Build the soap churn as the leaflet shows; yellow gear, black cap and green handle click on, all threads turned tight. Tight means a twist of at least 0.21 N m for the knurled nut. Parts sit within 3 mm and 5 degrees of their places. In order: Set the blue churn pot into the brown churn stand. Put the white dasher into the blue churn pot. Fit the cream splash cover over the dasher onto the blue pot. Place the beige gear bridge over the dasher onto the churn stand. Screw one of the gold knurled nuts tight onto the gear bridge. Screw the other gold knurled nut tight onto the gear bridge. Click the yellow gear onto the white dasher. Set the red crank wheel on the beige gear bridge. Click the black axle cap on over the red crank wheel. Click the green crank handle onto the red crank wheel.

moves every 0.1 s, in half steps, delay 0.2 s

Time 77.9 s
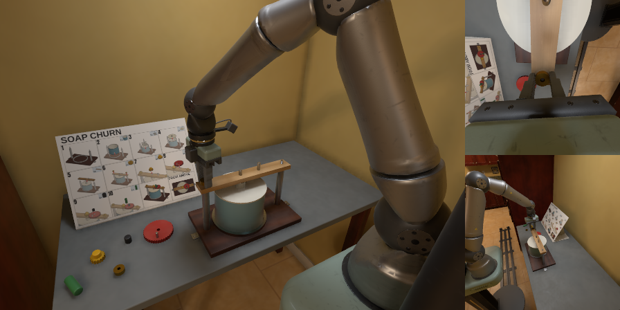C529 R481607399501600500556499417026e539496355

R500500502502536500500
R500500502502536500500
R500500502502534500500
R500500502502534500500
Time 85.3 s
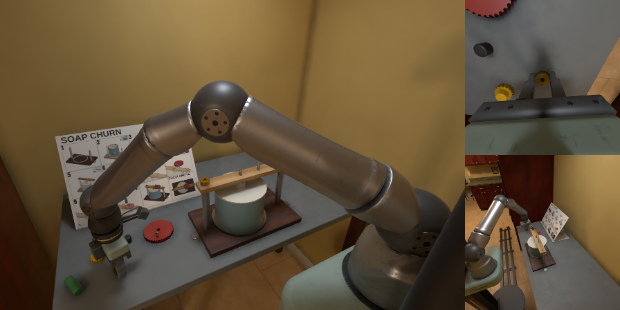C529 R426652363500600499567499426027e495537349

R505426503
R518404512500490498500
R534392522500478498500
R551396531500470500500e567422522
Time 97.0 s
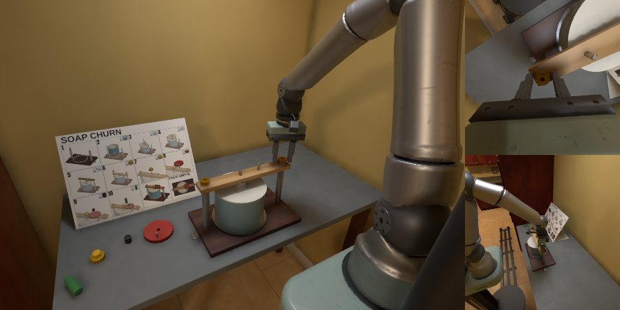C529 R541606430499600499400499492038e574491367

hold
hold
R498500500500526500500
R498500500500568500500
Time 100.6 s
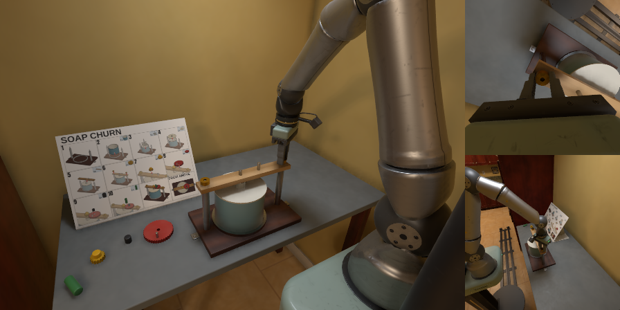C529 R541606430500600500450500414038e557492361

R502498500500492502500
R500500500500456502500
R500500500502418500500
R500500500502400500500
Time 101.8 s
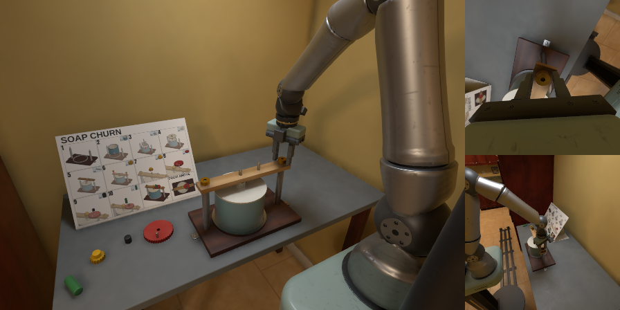C529 R541606430499600500588501453038e563491363

R500500500500400500500
R500500500500398500500
R500500500500398502500
R500500500502400502500
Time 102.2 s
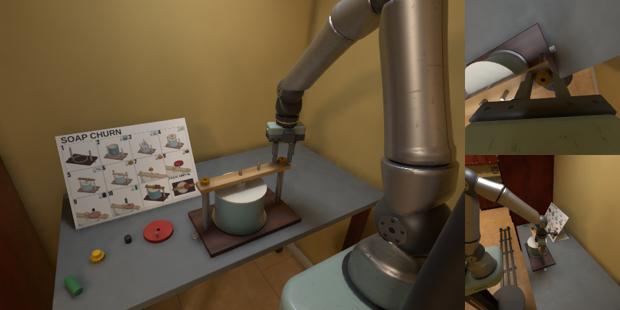C529 R541607430500600500596500530038e565491364

R500500500502398500500
R500500500500398500500
R500500500500400500500
R500500500502398500500
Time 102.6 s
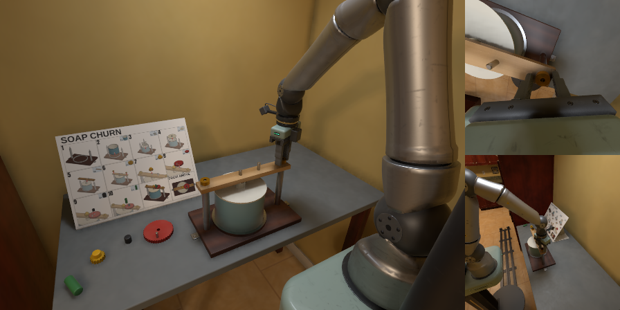C529 R541606430499600500546501589038e568491365

R500500500502398500500
R500500500500400500500
R500500500500398500500
R500500500502398500500
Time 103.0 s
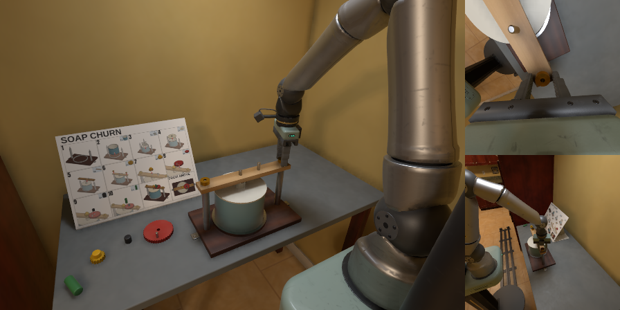C529 R541607430499600500471500596038e570491366

R500500500502406500500
R500500500500442500500
hold
hold
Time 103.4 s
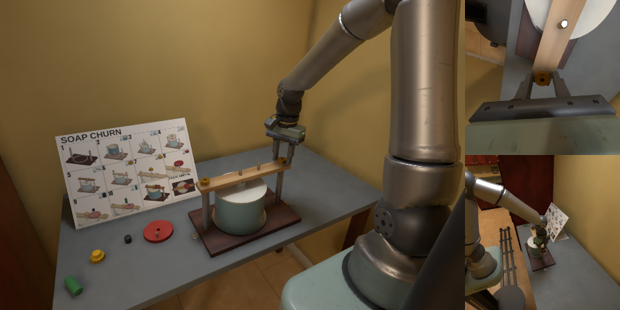C529 R541606430499600500415500553038e572491366

R500500500500500500462
hold
hold
hold
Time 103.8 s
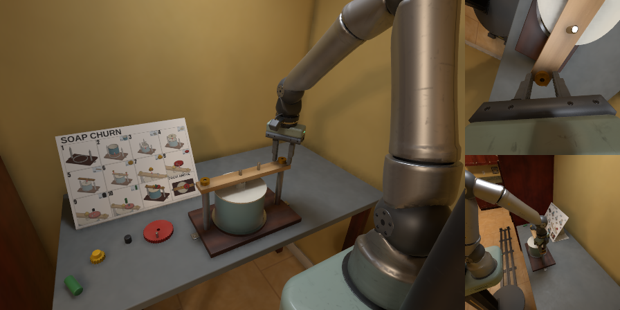C529 R541606430500600500413500550025e572491366

R500500500500508502500
R500500500500546502500
R500500500500586500500
R498500500500602500500
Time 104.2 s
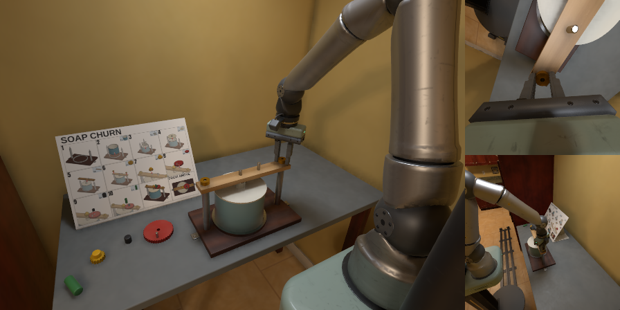C529 R541606430499600499417500556025e572491366

R500500500500606500500
R500500500498606500500
R500500500498606500500
R500500500498606500500
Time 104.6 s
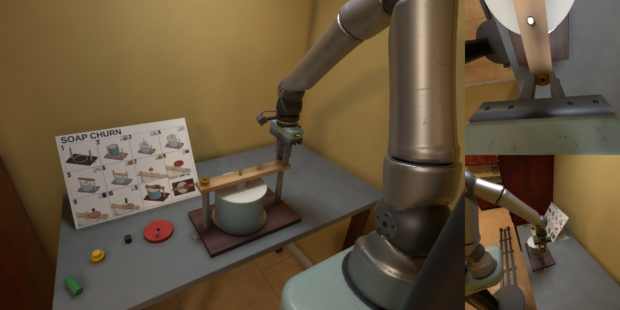C529 R541607430499600500481500598025e569491365

R500500500498606500500
R500500500498606500500
R498500500498606500500
R498500500498606502500
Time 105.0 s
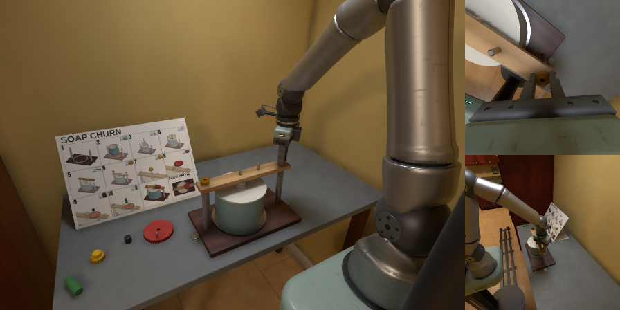C529 R541607430499600501558500581025e567491364

R498500500498606502500
R498500500498606502500
R498500500498606502500
R498500500498606502500
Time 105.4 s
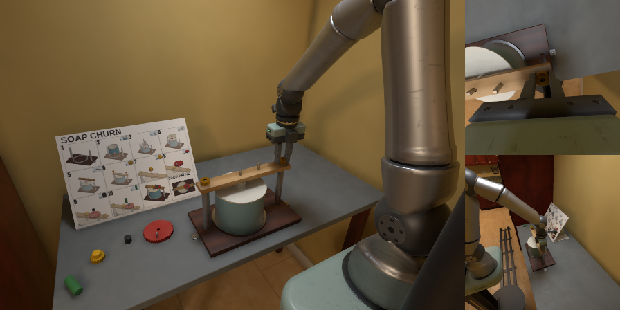C529 R541607430500600501599500513025e564491363

R498500500498606502500
R498500500498606502500
R498500500498606502500
R498500500498606502500
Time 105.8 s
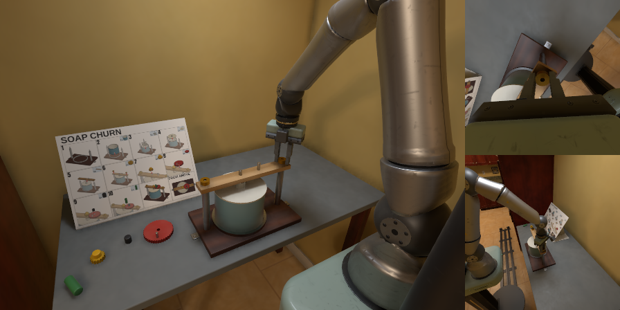C529 R541607430500600500577500437025e562491362

R498500500500606502500
R498500500500606502500
R498500500500606502500
R498500500498606500500
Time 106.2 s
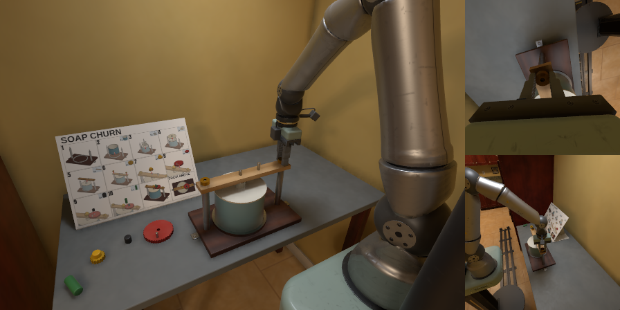C529 R541607430500600500497500400025e559491361

R498500500498606500500
R498500500498606502500
R498500500498598502500
R498500500500560500500
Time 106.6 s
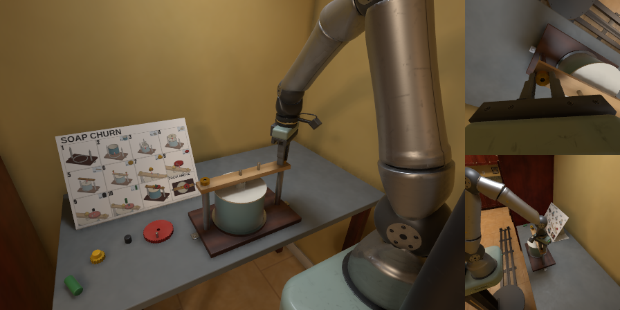C529 R541607430500600500432500427025e556492360

hold
hold
hold
R498500500500500502513
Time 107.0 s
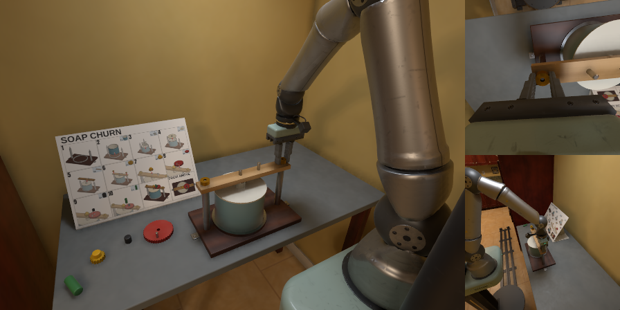C529 R541607430500600500410500457025e555492360

hold
hold
hold
R502500500500476500500
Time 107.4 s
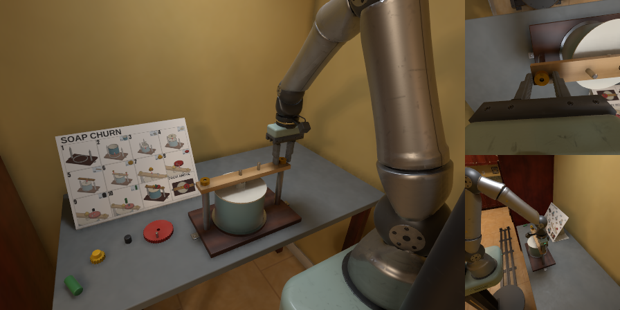C529 R541607430499600500410499457038e555492360

R500500500500434500500
R500500500500406500500
R500500500500400500500
R500500500502398500500
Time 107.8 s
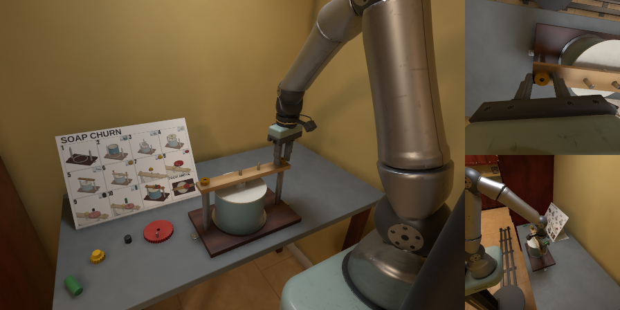C529 R541607430499600499436499423038e556492361

R500500500502398500500
R502500500500400500500
R500500500500398500500
R500500500500398500500
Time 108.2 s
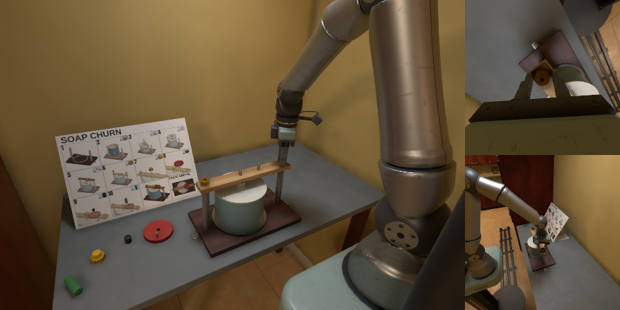C529 R541607430499600500519500402038e560491362

R500500500500398500500
R500500502500398502500
R500500500500400502500
R500500500502398500500
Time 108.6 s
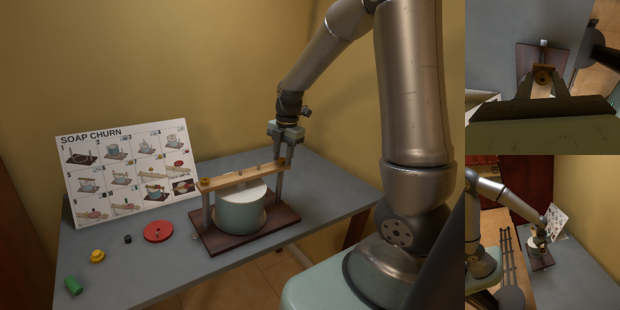C529 R541607430499600499577500436038e562491363

R500500500502398500500
R500500500500398500500
R500500500500398500500
R500500500500398500500
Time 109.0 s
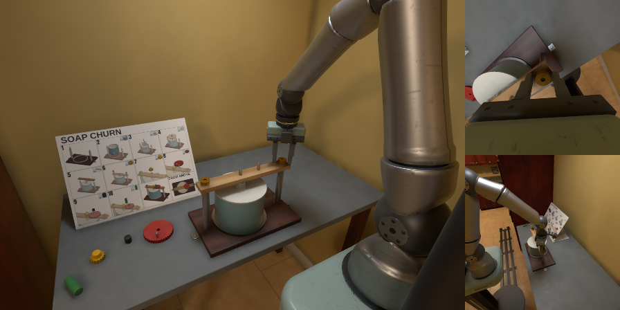C529 R541607430499600500600501509038e565491364

R500500500502400500500
R500500500502400500500
R500500500500398500500
R500500500500398500500
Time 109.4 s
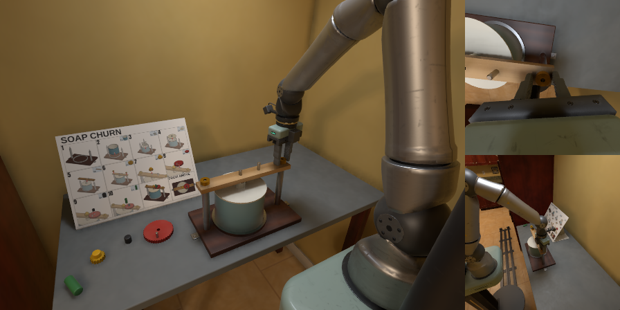C529 R541607430499600500556500583038e567491364

R500500500500398500500
R500500498500400500500
R500500500500398500500
R502500500502398502500
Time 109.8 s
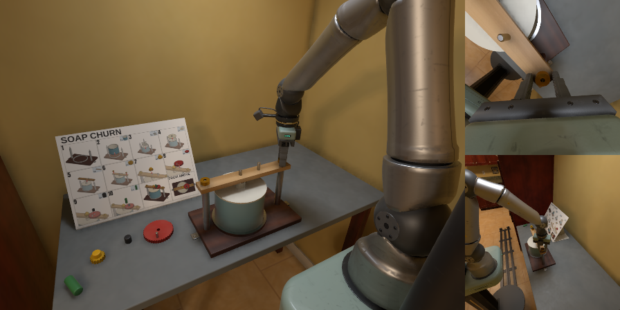C529 R541607430500600499491501600038e569491365

R500500500502398502500
R500500500500398500500
R500500500500400500500
R500500500502424500500
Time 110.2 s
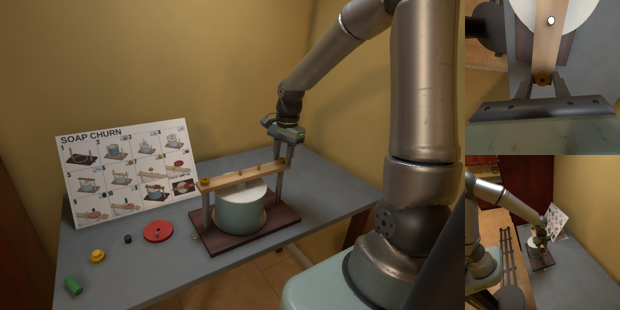C529 R541607430499600499423500563038e572491366

R500500500502464500500
hold
hold
R500500500500500500462
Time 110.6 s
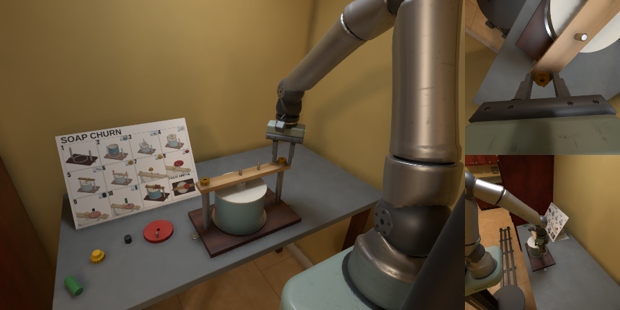C529 R541607430499600500406499533038e573491367

hold
hold
hold
R500500500500524500500
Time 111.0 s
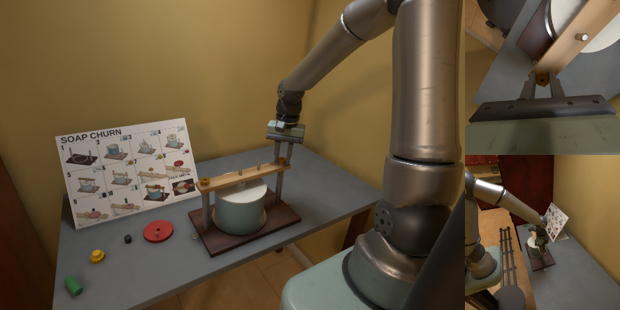C529 R541607430499600500405499533025e573491367

R500500500500568500500
R500500500498596500500
R500500500498602500500
R500500500498604500500
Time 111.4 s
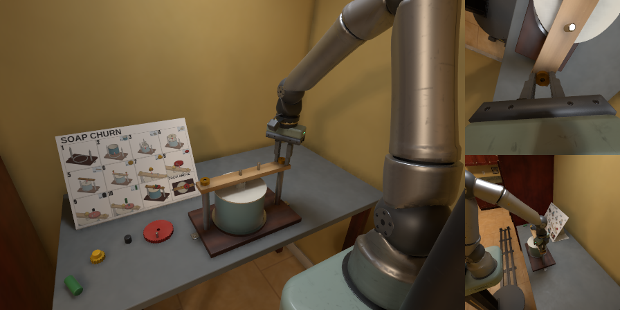C529 R541607430499600500429500570025e572491366

R500500500498604500500
R500500500498606500500
R500500500498606500500
R500500500498604500500
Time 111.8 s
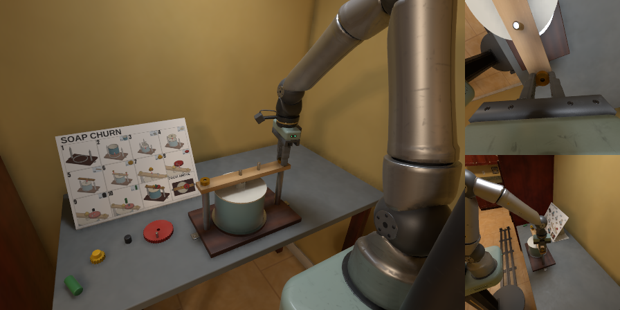C529 R541607430499600500501500600025e569491365

R500500500498604502500
R500500500498606502500
R500502500498604502500
R498502500498604502500
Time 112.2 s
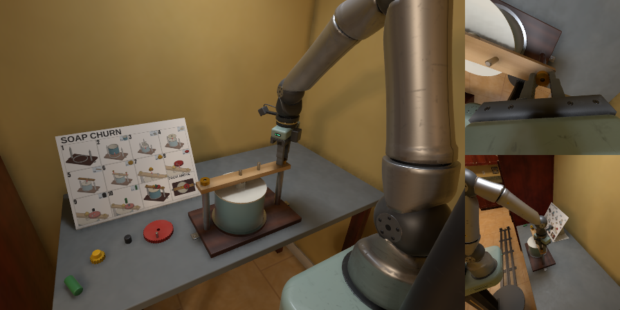C529 R541607430500600501573500568025e567491364

R498502500498606502500
R498502500498604502500
R498502500498604502500
R498502500498604502500
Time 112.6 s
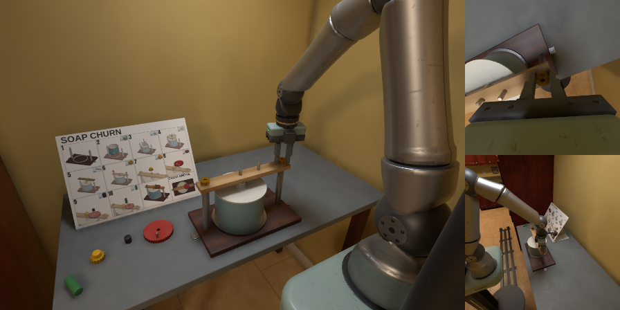C529 R541607430500600501600500495025e564491363

R498502500498606502500
R498502500498604502500
R498502500500604502500
R498502500500580502500
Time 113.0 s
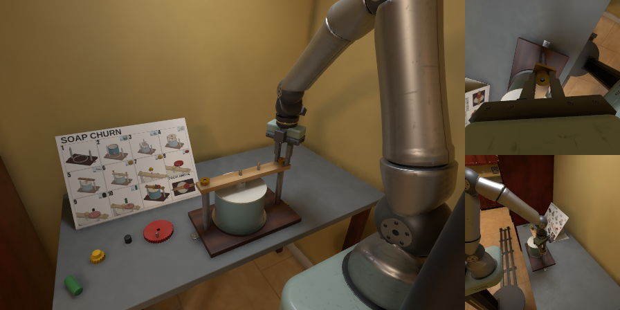C529 R541607430500600500565500424025e561491362

R498502500500538502500
hold
hold
R498500500500514502500
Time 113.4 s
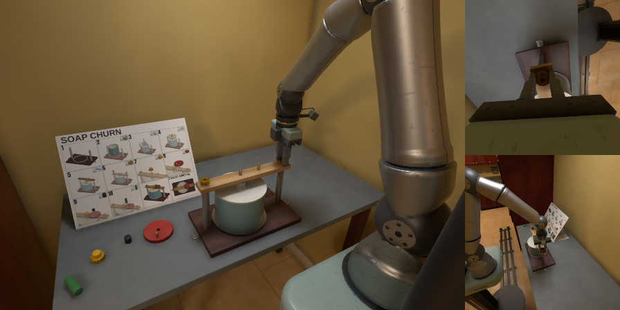C529 R541607430500600500533500406025e560491362

R498500500500530502500
R498500500500536502500
R498500500500536502500
R498500500500534502500
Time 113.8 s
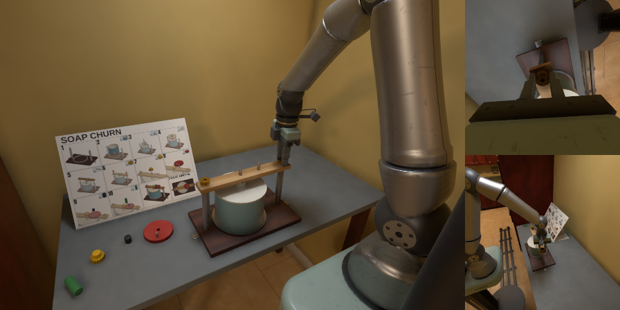C529 R541607430500600500515500401025e560491362

R498500500500534502500
R498500500500536502500
R498500500500536502500
R498500500500536502500
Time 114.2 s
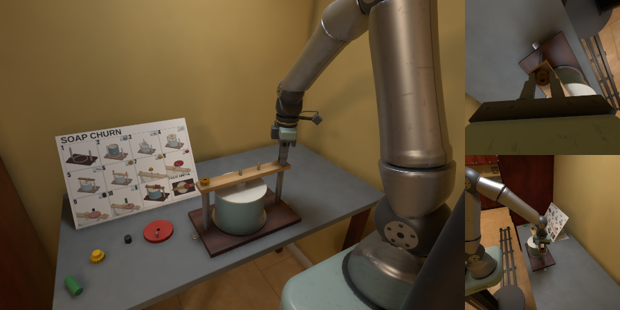C529 R541607430500600500488500401025e559492361

R498500500500536502500
R498500500500528500500
R498500500498518500500
R500500500500492500500
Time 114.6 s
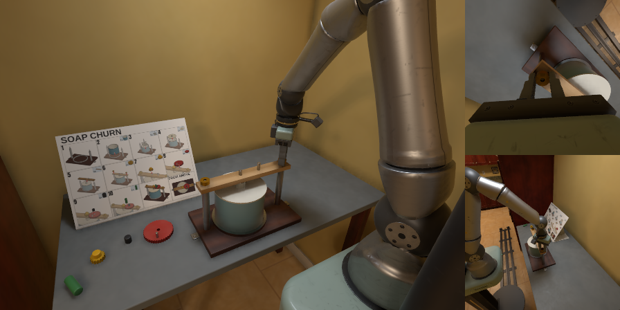C529 R541607430499600500464500407025e558492361

hold
hold
hold
hold
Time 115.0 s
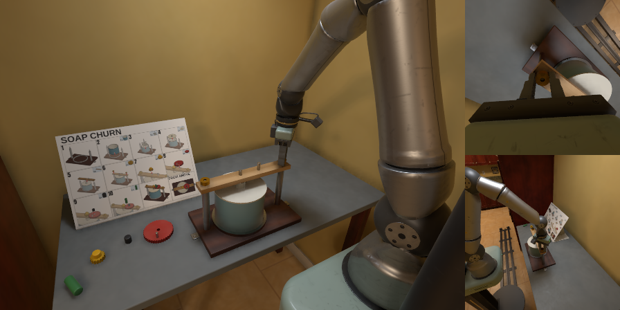C529 R541607430499600500467500406025e558492361

R500500500500510500500
R500500500500520500500
R500500500500518500500
hold
hold
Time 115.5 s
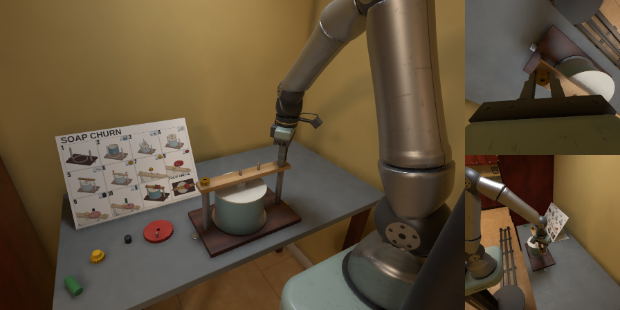C529 R541607430499600500460500408025e558492361

R500500500500506500521
hold
hold
hold
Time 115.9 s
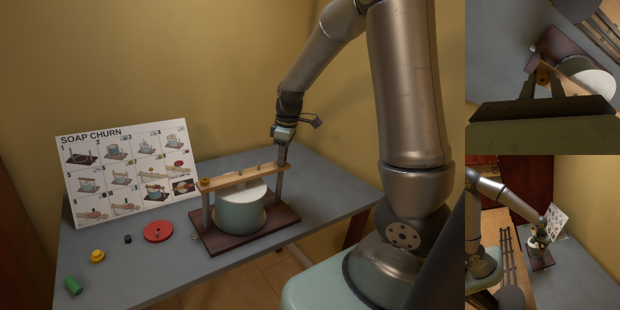C529 R541607430499600500458500409046e558492361

hold
hold
R500488500
R500474498
R493452496
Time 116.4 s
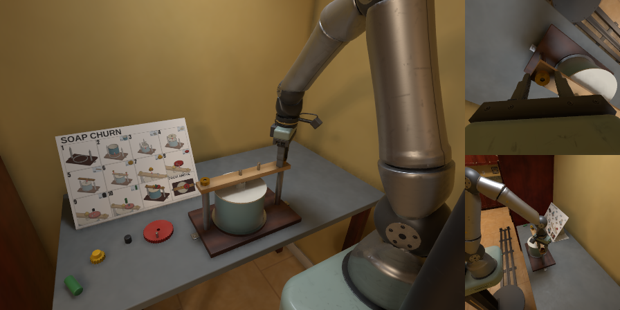C529 R541607430499600500458500409046e558491360

R477436491
R442438475500494500500
R406454462500486500504
R389474456500480500500
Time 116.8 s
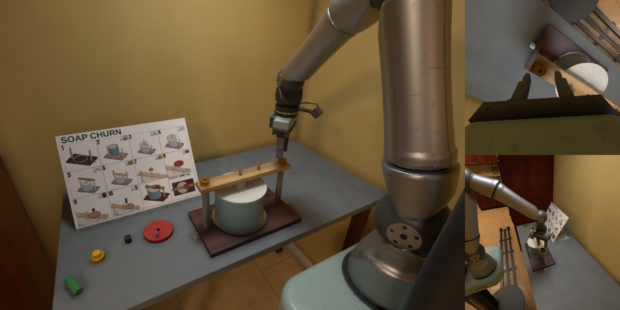C529 R537595428499600500458500409046e562489354

R385490453498478500500
R386502451498476500500
R383510453500474500500
R387514454500472502500
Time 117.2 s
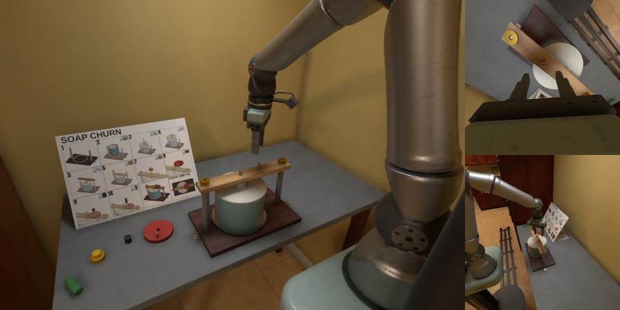C529 R513590418500600500473500404050e556490352

R387518454500470502500
R387522454500470500500
R387526454500468500500
R389528454500468502500
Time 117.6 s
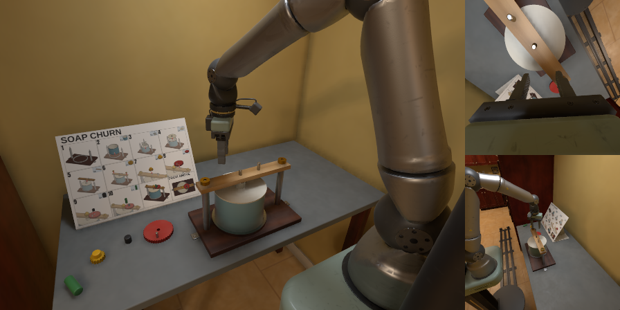C529 R484594406500600500497500400050e544494353

R389530454500468502500
R391536455500466500500
R393540455500466500500
R393542457502468502500
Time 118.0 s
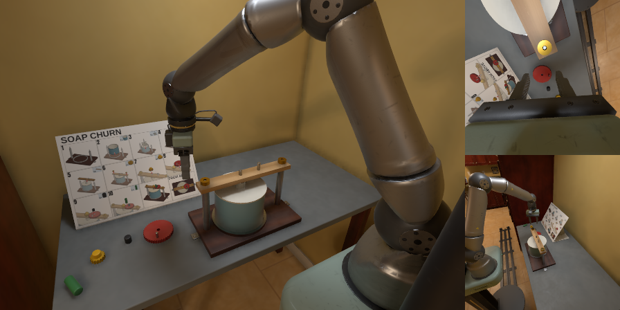C529 R462600397500600499520499402050e528502355

R393546457502470502500
R395552457500472500500
R398556458500472500500
R402562461500474502500
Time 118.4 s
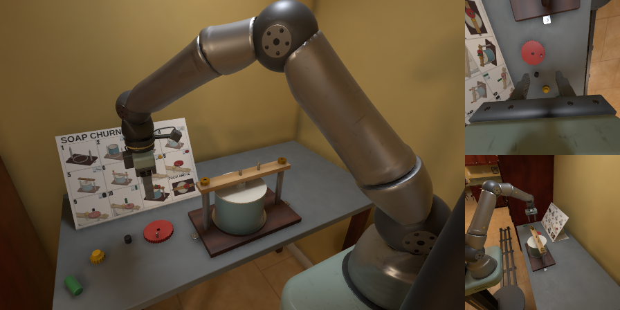C529 R438610387500600500543500410050e511516355

R406568462500476502500
R415578466500478502500
R430582471500482502500
R451576481502488502500
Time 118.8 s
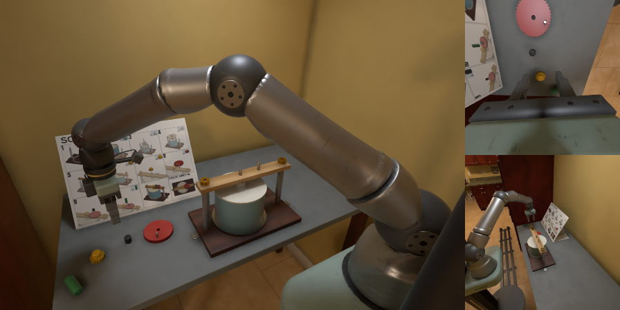C529 R416625378501600500560499420050e496537355

R470566489502494500500
R487548495500496500500
R496530499
R500512502
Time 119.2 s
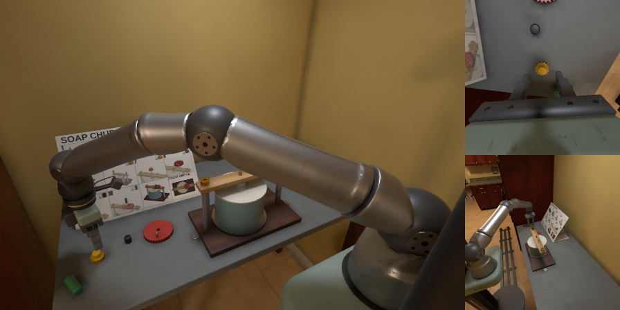C529 R407641374501600500566499425050e489553354

hold
hold
R500500500
R500502500
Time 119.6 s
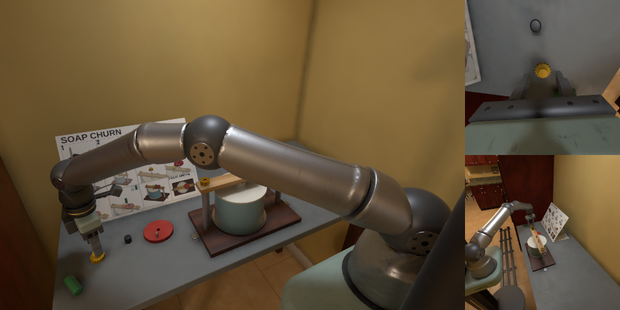C529 R407643374500600500567500426050e489553354

R500510498
R500520498
R498528498502500502500
R498528500
R500518500
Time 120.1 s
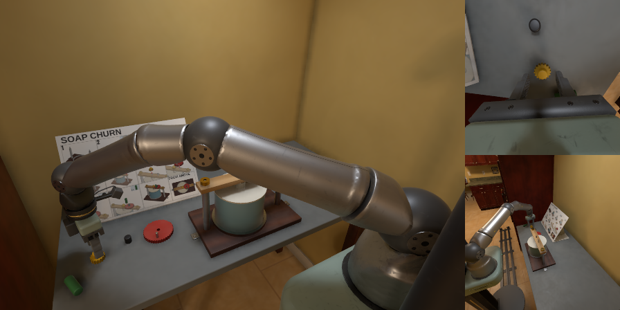C529 R407647374500600500567500426050e488555354

R500508500
hold
R500502500
R500502500500500500460
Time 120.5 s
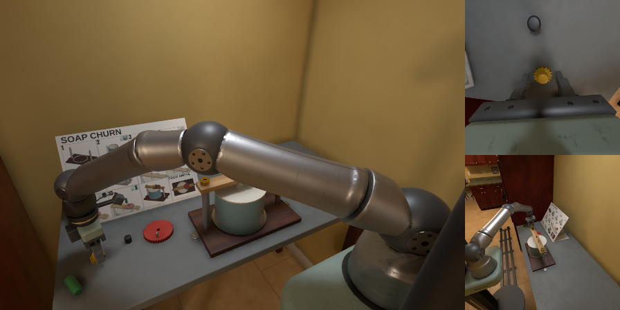C529 R407650374499600500567501426050e488556354

R500500500500500500460
R500498500500500500470
hold
R500500500
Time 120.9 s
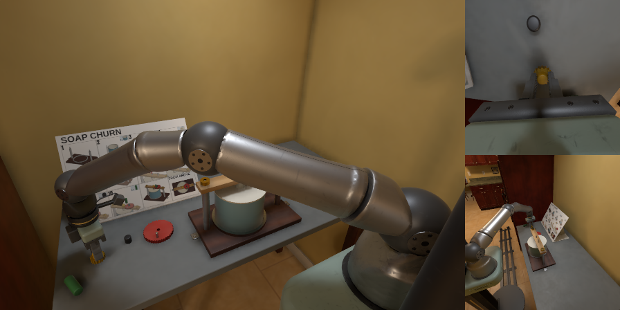C529 R406650374499600500567501426020e488556354

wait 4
R500488500
R502474500
R506448501
R513426507
